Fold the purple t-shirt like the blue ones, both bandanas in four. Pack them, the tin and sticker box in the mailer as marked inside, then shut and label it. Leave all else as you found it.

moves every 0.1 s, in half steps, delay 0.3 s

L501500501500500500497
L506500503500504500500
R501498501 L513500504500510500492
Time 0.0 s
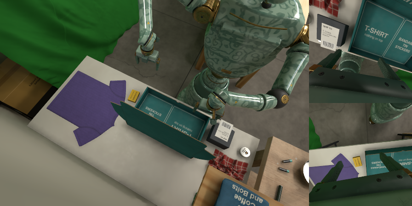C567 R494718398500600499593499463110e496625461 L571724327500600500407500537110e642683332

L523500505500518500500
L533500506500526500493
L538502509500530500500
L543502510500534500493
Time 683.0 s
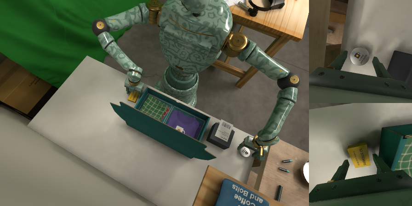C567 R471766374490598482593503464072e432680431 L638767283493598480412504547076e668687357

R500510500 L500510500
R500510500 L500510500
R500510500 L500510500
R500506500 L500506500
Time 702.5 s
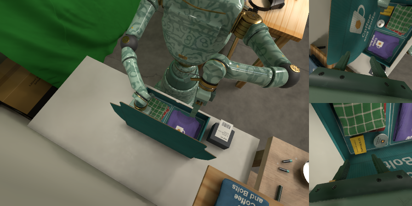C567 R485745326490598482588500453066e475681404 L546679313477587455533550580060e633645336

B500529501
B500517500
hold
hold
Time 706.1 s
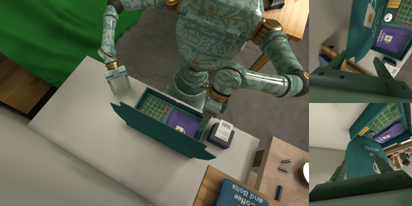C567 R461715355535560428591498542078e450673466 L548669299477587456541550576084e632640327

R491488497486476492500 L496498496
R493488490487484493500 L494500494
R490488485490498496500 L493502493
R485488475496512499500e505514491 L491504492
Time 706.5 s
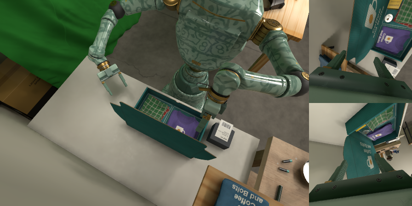C567 R456713355553549431580498560081e451678462 L547669298477587456541550576084e630640327

R482490469499522499500e506516497 L490504490
R485494472500522500500e503510497 L493504490
R488494480499516501500 L496504493
R494494489
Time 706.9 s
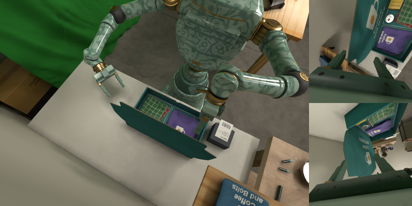C567 R454711352556542429578500562081e452681457 L545670296477587456541550576084e628641327

L500500500
hold
hold
L499504499
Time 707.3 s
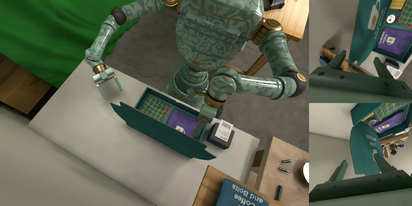C567 R451710347548542423585500553081e453682457 L544670295477587456541550576084e627642327

L497512494
L496520490
L494526486
L491532483
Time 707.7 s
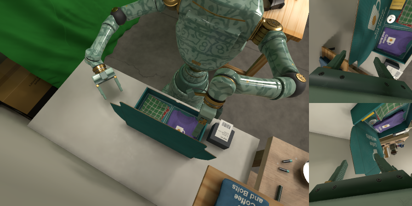C567 R451709347548542423585500553081e453682457 L544671294477587456541550576084e627642327

L491534483
L494532483
L495528485
L494522489
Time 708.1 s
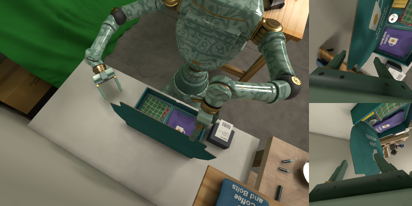C567 R451710347548542423585500553081e453682457 L542679290477587456541550576084e625647326

L496514493499502501497
L499508499496502502500
L501502501492500506497
L502500504486500509500
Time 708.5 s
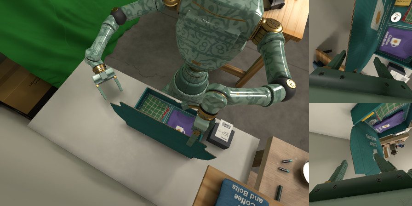C567 R451710347548542423585500553081e453682457 L540684287476586456541550576081e624650326

L504500504482500510497
L504502504479500510500
L504504504478498512497
L503504506476500513500
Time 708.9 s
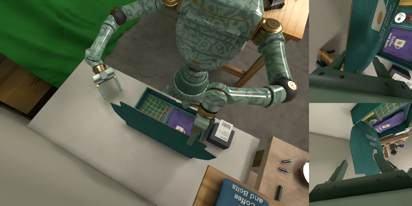C567 R451710347548542423585500553081e453682457 L540684288471580448538560570075e628652325

L502506504476500513497
L502506504478500512500
L503506503478500512497
L503506503478500512500
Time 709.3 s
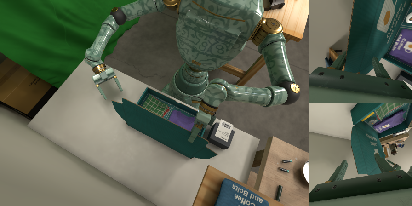C567 R451710347548542423585500553081e453682457 L541685289464566434531575558069e633657325

L503508503478500512497
L503510503478500512500
R500500500 L501512501478500512497
L500516500479500510500
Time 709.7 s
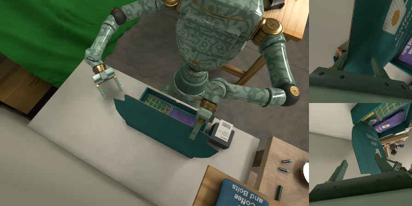C567 R451709347548542423585500553081e453682457 L541686289458550424524587544064e637662326

L500520497479500510500
L500522497479500510500
L500526497482500510500e502526504
L498526496486500506500
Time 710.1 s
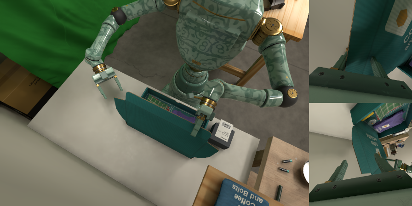C567 R451709347548542423585500553081e453682457 L542685291454531416514595527064e639668326

L498528493492500503500
hold
hold
hold
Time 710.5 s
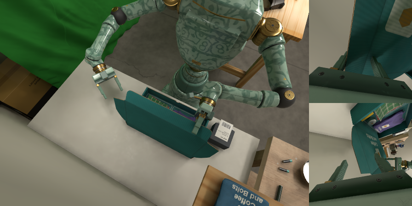C567 R451709348548542423585500553081e453682457 L542685291453516413507599514064e640672327

hold
hold
hold
hold
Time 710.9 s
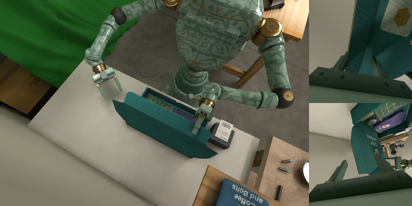C567 R451709347548542423585500553081e453683457 L542687291453516413507599514063e640672327

hold
hold
hold
hold
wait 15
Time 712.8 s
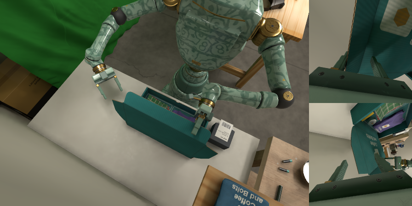C567 R451709347548542423585500553081e453682457 L542687291453516413507599514063e640672327

hold
hold
hold
hold
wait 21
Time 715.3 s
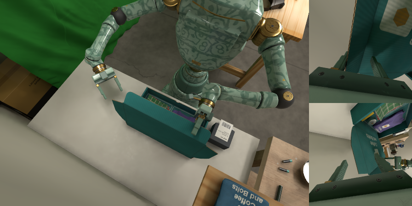C567 R451709347548542423585500553081e453682457 L542687291453516414508599514063e640672327

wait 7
L500514497501498499493
L501514499
L501512501501500499493
L501510501
L501510501501500499493
L501510501
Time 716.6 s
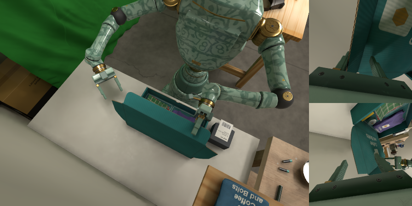C567 R451709347548542423585500553081e453682457 L542687291453516413507599514057e640673327

L501510501501500499493
hold
L501512499494498503493
L501514499485498507500
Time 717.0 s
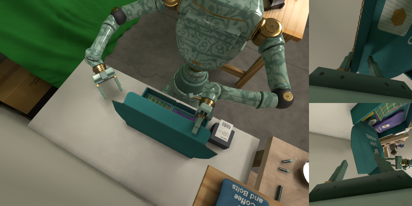C567 R451709347548542423585500553081e453682457 L543687292453516413508599514045e640673327

L500514497480500509493
L498514496480500509500
L500514497480500509493
L500512497479500510500
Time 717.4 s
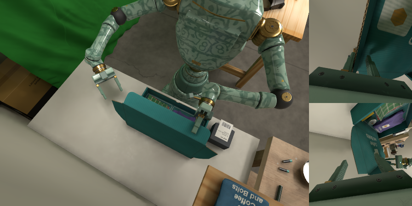C567 R451709347548542423585500553081e452682457 L543688292453510412504600509033e640675328

L500512497480500512493
L500512497480498512500e489518506
L500512497479498510500
L500510497480500509500
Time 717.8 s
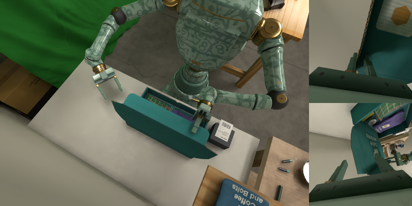C567 R451709347548542423585500553081e452682457 L543689292452492413496600493021e640680329

hold
L500506497496498502500
hold
hold
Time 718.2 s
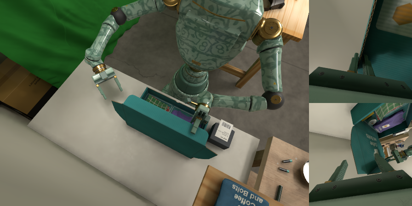C567 R451709347548542423585500553081e453682457 L543691292453476415488597479015e638684331

L500506497494500503500
L500508497486500506500
L498508496483498509500
L498508496483498509500
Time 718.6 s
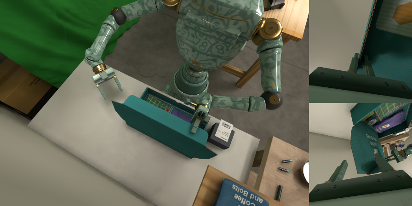C567 R451709347548542423585500553081e453682457 L543691292454473415487596477014e637685331

L500508497483500509500
L500510497483500509500
L500508497483498509500
L500508497485498507500
